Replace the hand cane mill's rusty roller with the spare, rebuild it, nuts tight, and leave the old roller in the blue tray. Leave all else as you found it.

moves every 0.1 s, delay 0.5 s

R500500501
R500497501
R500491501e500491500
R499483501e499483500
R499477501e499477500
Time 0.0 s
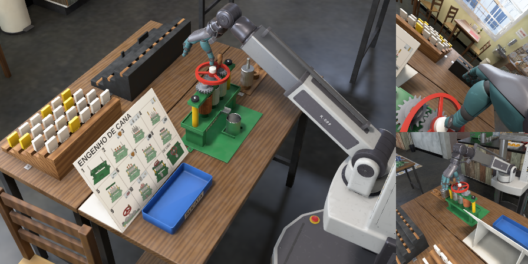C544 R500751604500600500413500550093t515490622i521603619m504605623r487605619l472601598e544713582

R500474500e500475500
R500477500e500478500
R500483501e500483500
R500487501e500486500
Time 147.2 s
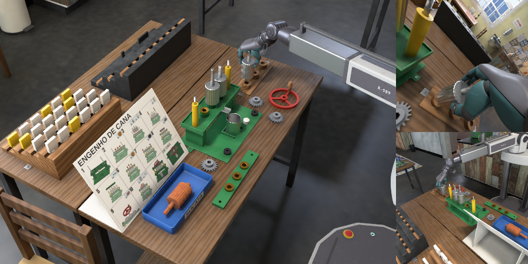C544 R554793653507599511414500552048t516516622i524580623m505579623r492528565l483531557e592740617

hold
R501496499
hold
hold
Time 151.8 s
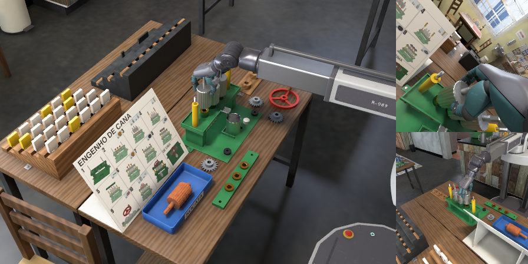C544 R506772583506599510414500552048t516516622i524580623m506579623r492529564l483531557e551722557

R502496501
hold
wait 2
R501501501500500499500
R501505501500500498500
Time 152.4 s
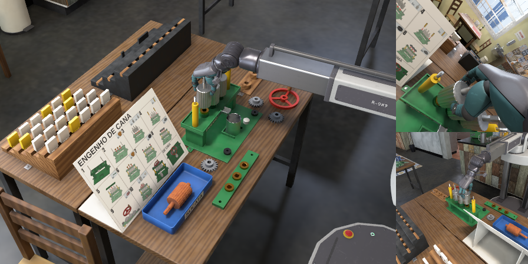C544 R506772583506599510414500552048t516516622i524580623m506579623r492529564l483531557e552722557

R501506501
R501505500
R501502500
hold
hold
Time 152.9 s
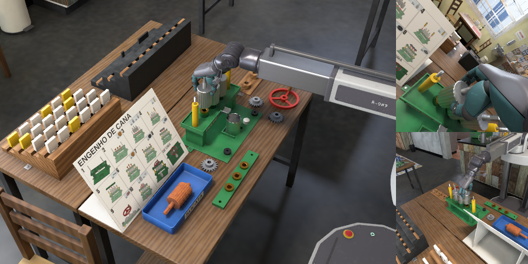C544 R506773583507599510414501552048t516516622i524580623m506579623r492529564l483531557e551723557

hold
hold
R500500500
R500503500501500500500
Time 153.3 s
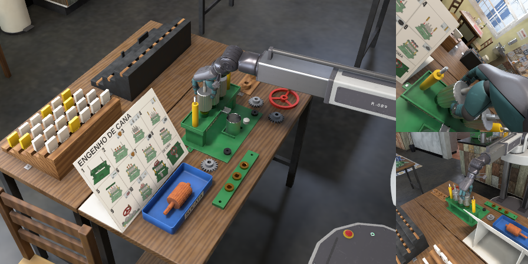C544 R506776583508599510414501552048t516516622i524580623m506579623r492529564l483531557e551725557

R500504500
R500503500t503543482m500476493
R500501500
hold
R501497501
hold
